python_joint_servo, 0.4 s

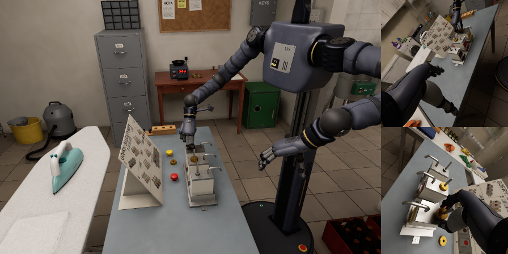R joints 23 35 -43 93 -124 54 156, 499 -137 151, 0 0 -100, 57 82 0, 26, tips 15 25 124, 24 67 125, 6 67 125, -10 43 56, -22 42 51. L joints 74 91 -91 109 114 -46 -51, 419 381 327, 0 0 -100, -57 82 0, 96, tips 15 12 123, 21 -106 124, 4 -106 125, -13 -107 122, -28 -104 102. Torso joints 935. Base. Camera 934 839 807, -36 -81 -46, -91 41 -2
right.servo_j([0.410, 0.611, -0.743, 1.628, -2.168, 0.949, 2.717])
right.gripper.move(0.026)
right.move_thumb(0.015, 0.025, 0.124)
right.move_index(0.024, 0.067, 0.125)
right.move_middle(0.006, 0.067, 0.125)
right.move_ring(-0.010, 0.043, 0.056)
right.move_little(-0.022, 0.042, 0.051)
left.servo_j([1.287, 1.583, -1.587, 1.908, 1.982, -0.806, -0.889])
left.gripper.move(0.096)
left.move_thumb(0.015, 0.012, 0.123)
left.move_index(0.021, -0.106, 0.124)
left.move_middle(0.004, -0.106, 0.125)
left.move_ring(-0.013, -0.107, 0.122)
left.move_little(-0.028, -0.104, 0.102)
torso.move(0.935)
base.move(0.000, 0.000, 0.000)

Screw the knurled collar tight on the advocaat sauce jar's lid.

right.servo_j([0.435, 0.612, -0.757, 1.600, -2.096, 0.963, 2.614])
right.gripper.move(0.033)
right.move_thumb(0.016, 0.021, 0.124)
right.move_index(0.024, 0.071, 0.126)
right.move_middle(0.006, 0.070, 0.125)
right.move_ring(-0.010, 0.042, 0.056)
right.move_little(-0.021, 0.042, 0.050)
